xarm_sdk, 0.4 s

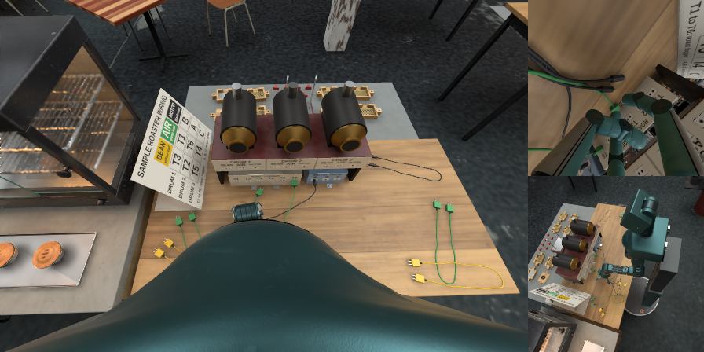R 403 47 55, 66 9 -74, 74 10 67, 30, tips 0 29 106, 17 10 152, -17 10 152. Base. Head -3 60. Camera 96 -3 852, 50 -2 -87, -5 -100 0
arm.set_servo_cartesian([403.3, 47.0, 54.9, 138.1, 0.0, 97.5])
arm.set_gripper_position(171)
arm.move_thumb(0.0, 29.5, 106.4)
arm.move_index(17.4, 10.0, 152.4)
arm.move_middle(-17.4, 10.0, 152.2)
base.move(0.0, 0.0, 0.0)
head.move(-2.8, 60.3)

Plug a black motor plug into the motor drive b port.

arm.set_servo_cartesian([425.3, 47.1, 38.9, 138.1, 0.0, 99.5])
arm.move_index(17.3, 9.8, 152.4)
arm.move_middle(-17.4, 9.8, 152.2)
base.move(0.1, 0.0, 0.0)
